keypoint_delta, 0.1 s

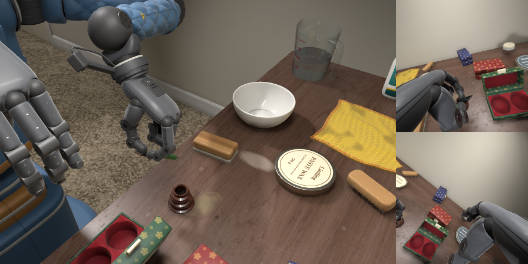R -189 252 285, 0 100 0, 79 0 -61, 96, tips 17 -13 122, 29 106 124, 6 107 125, -18 107 121. L -93 414 428, -19 93 -30, -93 -8 36, 0, tips 17 -34 107, 25 -55 109, 6 -44 68, -13 -42 61. Camera 539, -1 64 76, 100 2 0

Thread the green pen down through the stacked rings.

R500500500500500500500500500 L517496512481482470481484470t500499500i500503499m500500499r500500500
